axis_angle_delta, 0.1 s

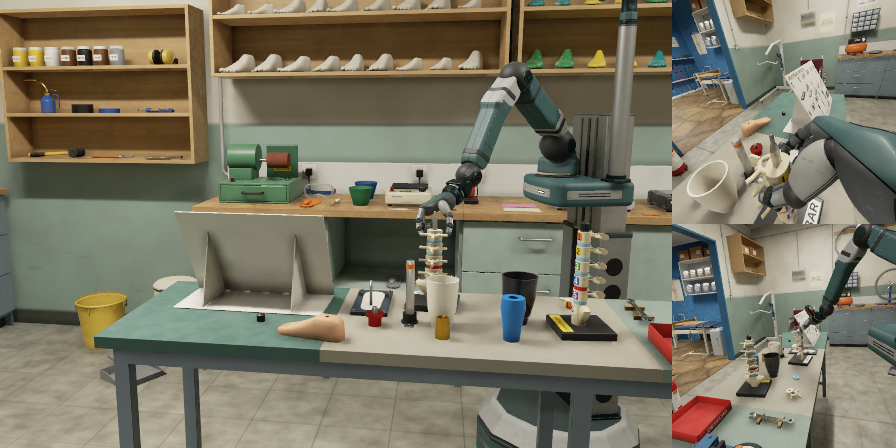R 589 403 209, 10 71 -69, 98 -19 -6, 37, tips 16 11 125, 15 82 126, 6 43 74. Base. Camera 1043 2078 546, -11 -98 -18, -99 11 0

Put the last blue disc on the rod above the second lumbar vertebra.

position: 0.0 0.0 0.8; rotation: -0.75 0.45 -0.49 0.1; gripper: 3.7; thumb: 0.0 -0.1 0.0; index: 0.0 0.1 0.0; middle: 0.0 0.0 0.0
base: 0.0 0.0 0.0
